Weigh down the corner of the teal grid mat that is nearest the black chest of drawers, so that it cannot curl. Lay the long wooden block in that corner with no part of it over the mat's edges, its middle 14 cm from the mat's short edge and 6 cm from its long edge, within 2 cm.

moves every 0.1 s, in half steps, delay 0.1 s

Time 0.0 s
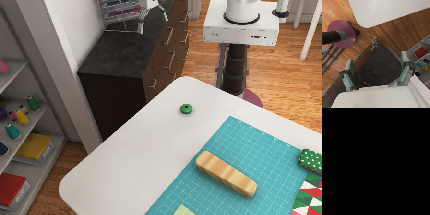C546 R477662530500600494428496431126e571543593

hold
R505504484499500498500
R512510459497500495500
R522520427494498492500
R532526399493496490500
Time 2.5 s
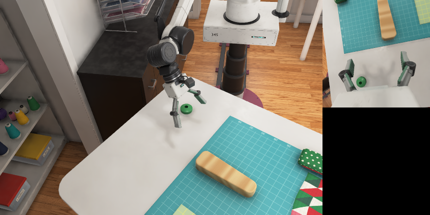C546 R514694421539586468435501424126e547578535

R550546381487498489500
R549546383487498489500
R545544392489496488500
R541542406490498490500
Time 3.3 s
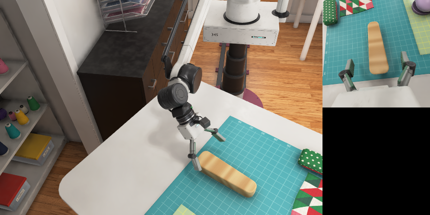C546 R528708388549578461437500422126e546604515

hold
hold
R502502499
R513516491
R527532483
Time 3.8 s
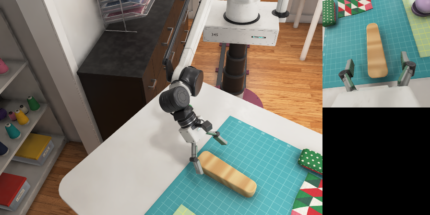C546 R529708387549578460437500422126e547607514

R537544476
R539546475500502500462
R535544477
R529540478
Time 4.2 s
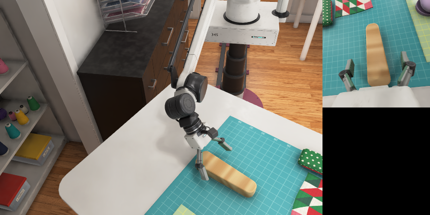C546 R534714383549578460437500423123e549611511

R522532482
R516524487
R510514493
R505508497
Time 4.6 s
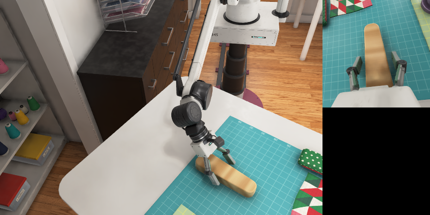C546 R538720380548578460436500423088e550616508

hold
R500500500500500500460
R500500500500500500460
R500500500500500500460
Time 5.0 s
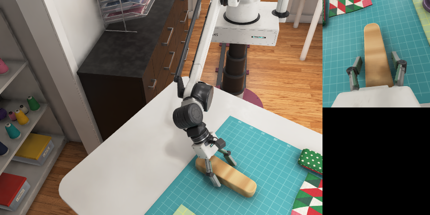C546 R538721380548578460436500423087e551617508

R500500500500500500460
R500500500500500500460
R500500500500500500490
R500500500500500500490
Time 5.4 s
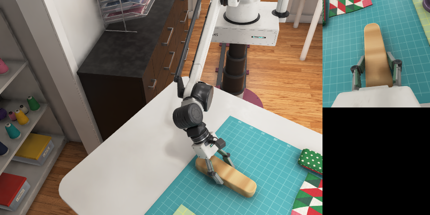C546 R538721380548578460436500423061e551617508

R500500500500500500490
R500496500
R501480502
R505462504
R512452514
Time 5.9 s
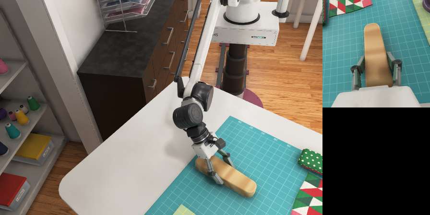C546 R538721380548578460436500423061e551616508

R516452521
R514468518
hold
hold
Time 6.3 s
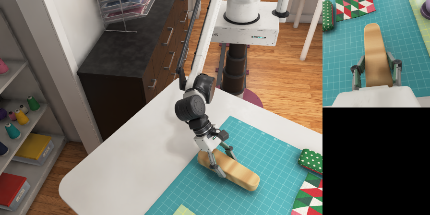C546 R541713382548578459436500423061e552608511

hold
hold
R519494526
R541490551
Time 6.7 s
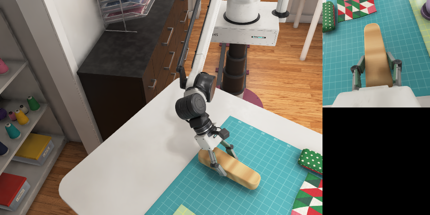C546 R541713383548578460436500423061e553607511

R565488579
R577490593
R578496595
R577498593
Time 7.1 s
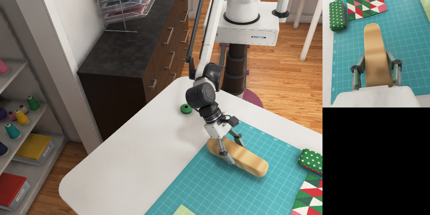C546 R551712395548577459436499423061e556597515

R572502584
R564506577
R557510569
R551514561500498500500
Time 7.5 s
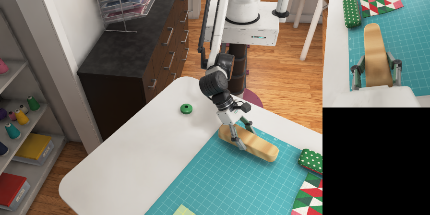C546 R564713410548577459436500423061e563585521

R543518552
R534524543
R525528530
R515530519
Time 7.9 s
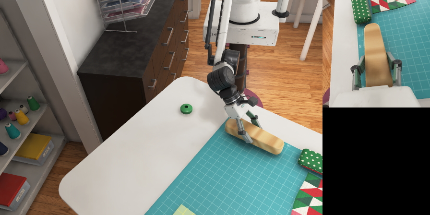C546 R570716418548577459436499423061e565583522

R507526510
R503520505
R501512502
hold
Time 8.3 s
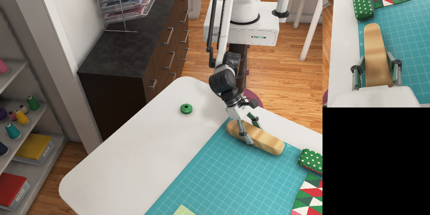C546 R572721419549577459436499423061e565585521

hold
hold
R500500500500500500531
hold
hold
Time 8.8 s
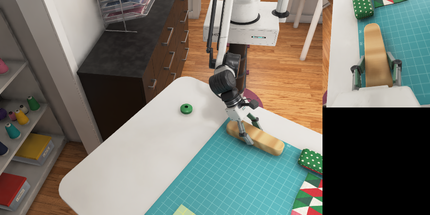C546 R572721419549577460436500423062e565585520

hold
hold
hold
R498498501500500500534
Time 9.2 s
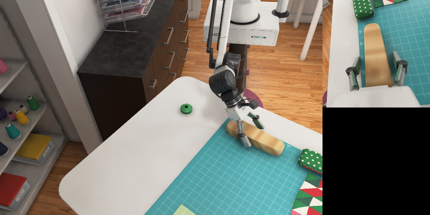C546 R572721419549577460436500423092e565585520

R490482510
R478460518
R466434529
R460414535
